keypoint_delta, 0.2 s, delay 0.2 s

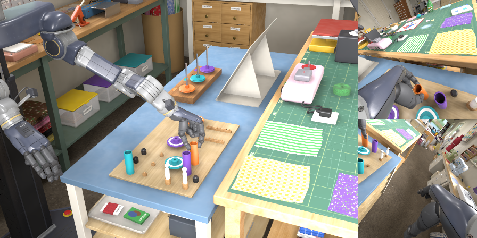R -402 636 918, 0 100 0, 85 0 -53, 96, tips 15 -12 123, 21 106 124, 4 106 125, -13 107 122, -28 104 102. L 13 727 1139, 9 97 -24, -94 0 -34, 10, tips 15 -29 124, 15 -64 125, 7 -44 71, -10 -41 64, -21 -40 58. Base. Camera 808, -2 48 88, 100 5 0

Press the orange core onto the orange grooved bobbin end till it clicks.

R500500500500500500500500500 L499491500510500504492500498t502476492i504522491m500500495r500500496l501499497 B500500500
